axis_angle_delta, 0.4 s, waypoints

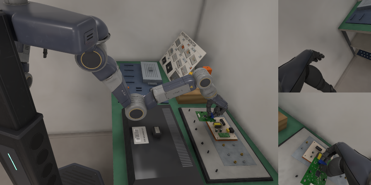R 310 -698 111, 0 0 -100, 39 -92 0, 7, tips 16 36 124, 23 59 125, 6 57 125, -10 43 56, -22 41 51. L 418 252 202, 0 0 -100, -100 0 0, 96, tips 15 12 123, 21 -106 124, 4 -106 125, -13 -107 122, -28 -104 102. Base. Camera -455 -523 689, 79 20 -57, 29 -95 7

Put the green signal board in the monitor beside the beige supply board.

right position: -7.5 -11.1 -2.3; rotation: -0.26 0.06 -0.96 1.0; gripper: 0.0; thumb: 0.1 1.9 -0.7; index: -0.1 -0.9 -0.3; middle: -0.1 -1.2 -0.6; ring: 0.0 0.0 0.0; little: 0.0 0.0 0.0
left position: 0.0 0.0 0.0; rotation: 0.96 0.27 0.10 0.1
base: 0.0 0.0 0.0
